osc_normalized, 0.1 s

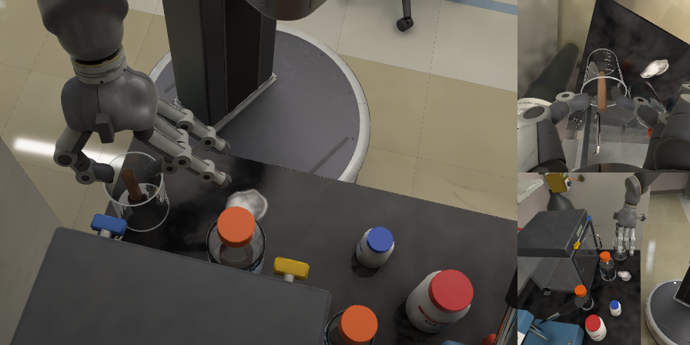R 193 -450 117, 29 -18 -94, 65 76 5, 40, tips 0 -33 158, 30 123 159, 0 30 160, -30 121 161. Camera 547 -603 920, -27 31 -91, 72 70 3

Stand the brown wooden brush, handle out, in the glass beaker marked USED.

[0.000, 0.000, 0.003, 0.000, 0.000, 0.000, 0.47, 0.000, 0.000, 0.000, 0.000, 0.000, 0.000, 0.000, 0.000, 0.000, 0.000, 0.000, 0.000]
